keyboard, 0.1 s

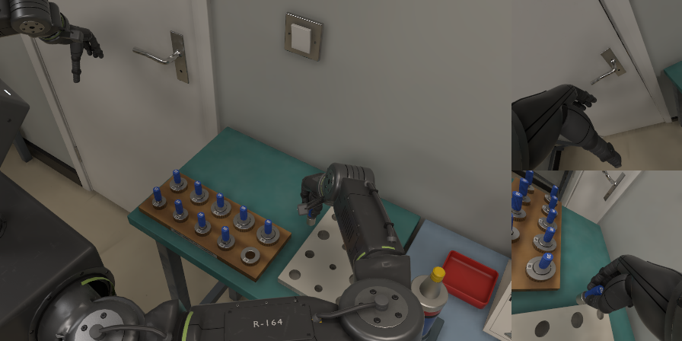R 113 756 612, 1 100 0, -30 0 95, 7, tips 12 28 104, 20 47 106, 6 50 105, -8 33 49, -18 34 44. L -373 580 879, 0 100 -1, -25 -1 -97, 81, tips 13 10 103, 18 -89 104, 3 -90 105, -11 -90 102, -24 -88 86. Base. Camera 846, 0 72 69, 100 0 0

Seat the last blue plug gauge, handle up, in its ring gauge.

R> a19 f1 s11 x7
